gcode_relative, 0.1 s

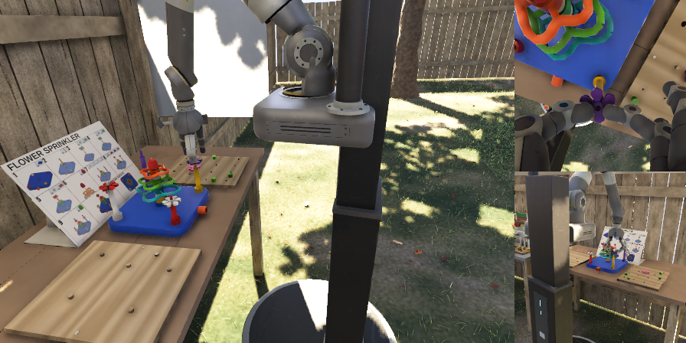R 454 -20 145, -1 1 -100, 49 -87 -1, 11, tips 0 -21 158, 30 95 176, 0 13 160, -30 96 176. Base. Camera -104 833 559, 32 -84 -43, -94 -33 -5

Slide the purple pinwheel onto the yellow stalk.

G91 G1 X0.2 Y-0.1 Z-5.1 A0.1 B-0.2 C0.0 S0.0
